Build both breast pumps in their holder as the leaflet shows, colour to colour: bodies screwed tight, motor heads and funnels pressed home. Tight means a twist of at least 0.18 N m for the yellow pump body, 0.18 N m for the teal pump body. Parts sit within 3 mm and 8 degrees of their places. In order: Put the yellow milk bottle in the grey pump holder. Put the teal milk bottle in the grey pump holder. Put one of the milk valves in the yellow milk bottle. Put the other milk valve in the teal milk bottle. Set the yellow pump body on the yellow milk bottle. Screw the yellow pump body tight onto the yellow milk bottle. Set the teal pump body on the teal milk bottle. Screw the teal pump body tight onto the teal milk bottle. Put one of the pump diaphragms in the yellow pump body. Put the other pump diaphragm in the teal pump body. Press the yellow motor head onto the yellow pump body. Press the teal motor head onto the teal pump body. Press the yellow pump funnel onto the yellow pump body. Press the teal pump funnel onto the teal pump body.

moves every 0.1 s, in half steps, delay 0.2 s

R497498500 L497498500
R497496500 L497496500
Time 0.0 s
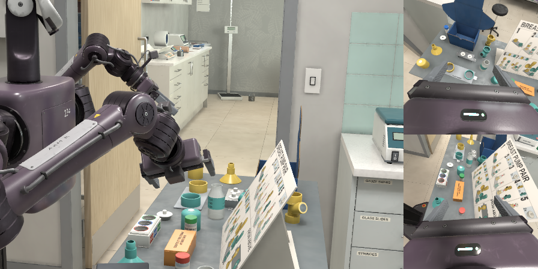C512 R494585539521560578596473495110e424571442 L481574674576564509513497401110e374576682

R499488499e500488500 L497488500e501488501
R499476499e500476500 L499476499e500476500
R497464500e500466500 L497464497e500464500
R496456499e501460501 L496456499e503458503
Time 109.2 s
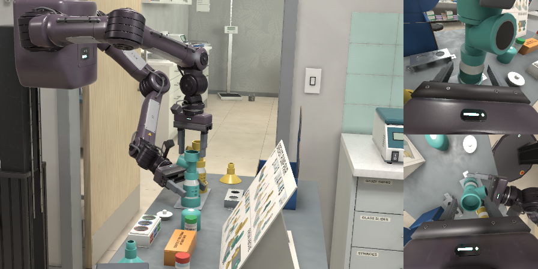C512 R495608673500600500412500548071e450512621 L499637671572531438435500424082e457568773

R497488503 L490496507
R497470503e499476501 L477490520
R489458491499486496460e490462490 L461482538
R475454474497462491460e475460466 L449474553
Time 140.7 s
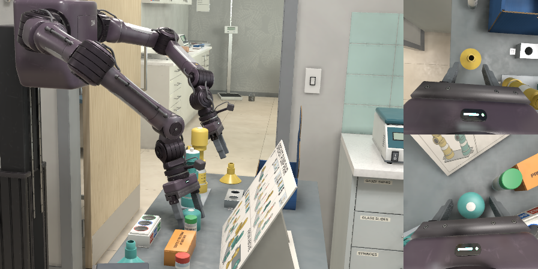C512 R498645627532593481449500414086e432532600 L524627744542591492482500402056e462530810

hold
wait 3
L499498499
hold
L499498499
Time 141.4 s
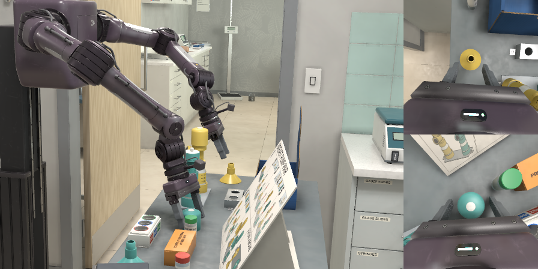C512 R498645627532593481449500414086e432532600 L525627744542590492482500402056e463530809

hold
hold
R499498499500500500460
hold
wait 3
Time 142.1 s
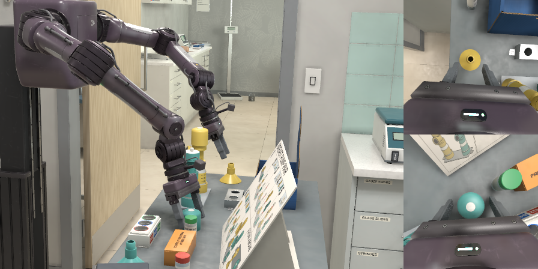C512 R498645626532593481449500414086e432532600 L525627743542590492482500402056e463530809

hold
hold
hold
R499496501
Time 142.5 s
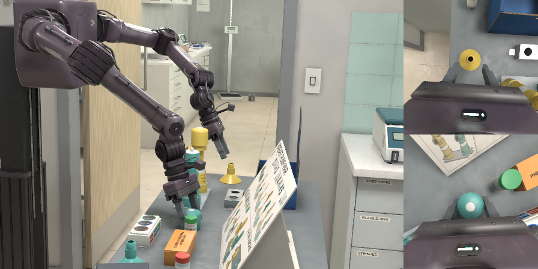C512 R498645626532593481449500414055e432532600 L525627743542590492482500402056e463530809

R497482503
R497462503
R496440510500494500500
R493422521500486500500
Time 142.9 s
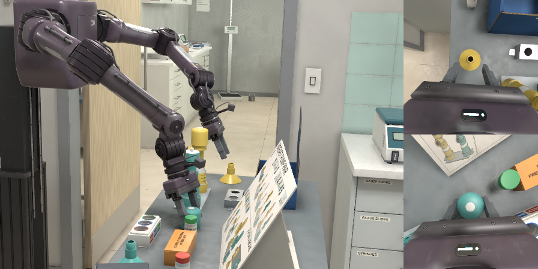C512 R498643627532593481449500414055e431531600 L525627743542590492482500402056e463530809

R488420534500478500500
R487422547500472500500
R485426551499468501500e499462493
R485426551499466501500e500462494
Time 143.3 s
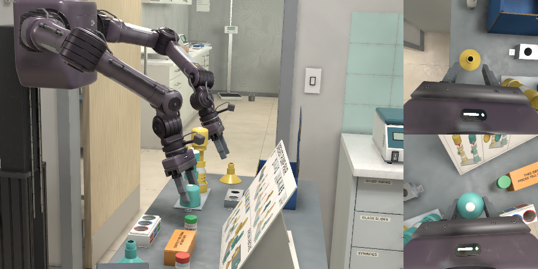C512 R496627632535593486461501408055e428524596 L525627743542590492482500402056e463530809

R485426551500466500500e494468494
R485428551500468500500e496470499
R485428551500468500500e503468503
R484428549500468500500
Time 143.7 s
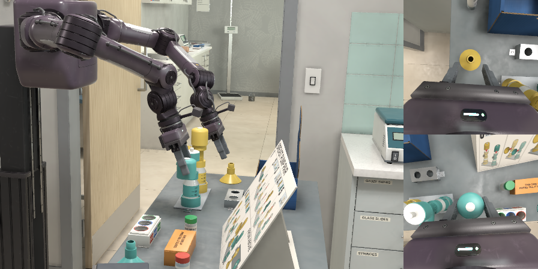C512 R493610644537593495486500401055e426516594 L525627744542590492482500402056e463530809

R485436545500472500500
R488448537500476500500
R491462525500482500500
R493474515500490500500
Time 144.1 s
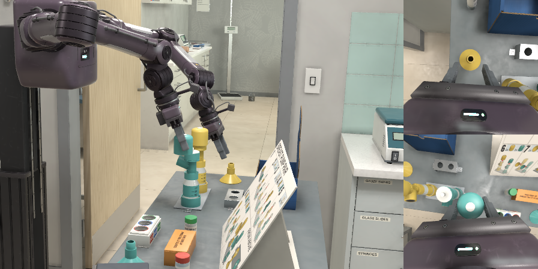C512 R491596654537593503509500400055e425509594 L525627744542590492482500402056e463530809

R496486510
R497496503
hold
hold
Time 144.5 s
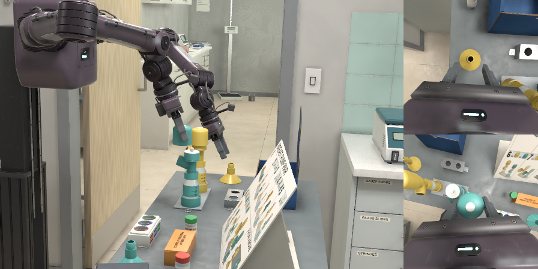C512 R490591658537593506516500401055e425507594 L525627744542590492482500402056e463530809

hold
R504502516
R512506533
R518510547
R521512553
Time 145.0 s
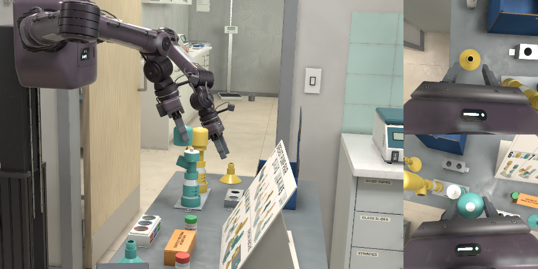C512 R491592660537593506516500401055e426507595 L525627743542590492482500402056e463530809

R518510550e545498543
R515508541
R508504526
R503502514
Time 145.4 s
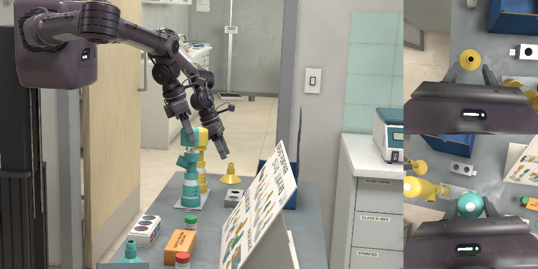C512 R496595670537593505516499401055e436507603 L525627744542590492482500402056e463530809

R500506503
R499514499
R496516499
R497512500
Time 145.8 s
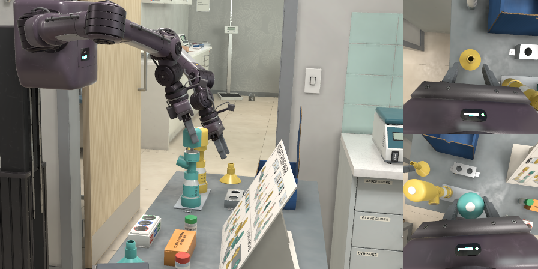C512 R497597673537593505516500401055e440508607 L525627744542590492482500402056e463531809

R497506500
R497504500
R496506499500508500500
R497506497501514501500
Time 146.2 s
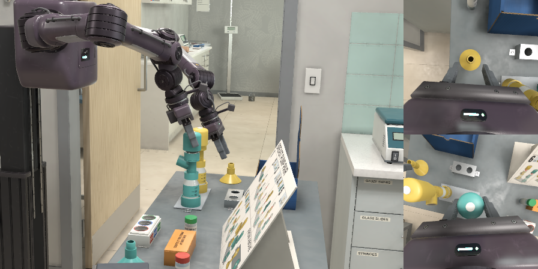C512 R497599673537593505516500401055e440510607 L525627744542590492482500402056e463531809

R497506500500496500500
R497506500500478500500
R497504500501488499500
R496502499500504500500
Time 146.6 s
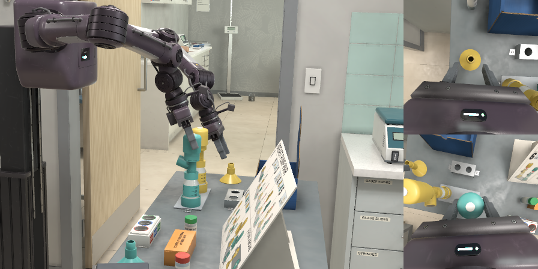C512 R497601673537593506516500401055e441511607 L525627744542590492482500402056e463531809

R496502499500506500500
hold
hold
hold
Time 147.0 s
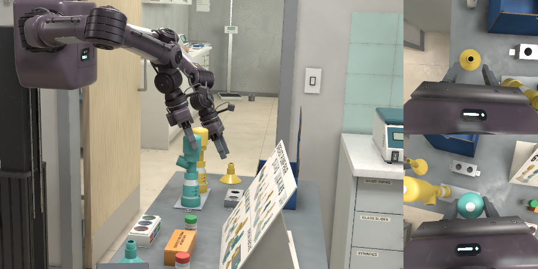C512 R497601673537593506516500401055e440511607 L525627744542590492482500402056e463531809

R496512499
R496520499
R496524499
R496530499
R496532499
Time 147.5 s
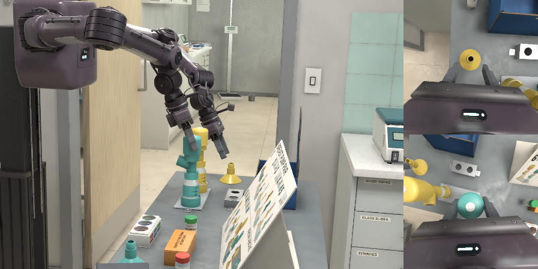C512 R497602673538592506516500401055e440512607 L525626744542590492482500402056e463530809

R496528499
hold
hold
R496518499
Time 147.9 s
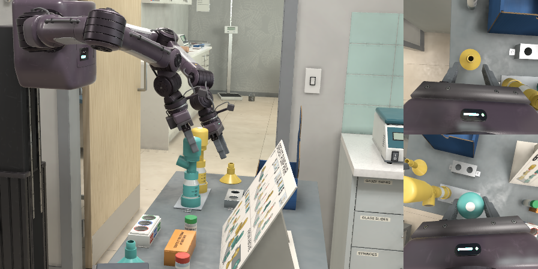C512 R497603673539592506516500401055e440513607 L525626744542590492482500402056e463531809

R496508499
R496502499
R494498500
R494496500
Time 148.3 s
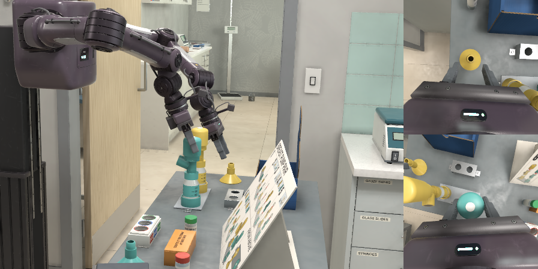C512 R497604673538592506516500401055e440513607 L525627744542590492482500402056e463531809

R494496500
hold
hold
hold
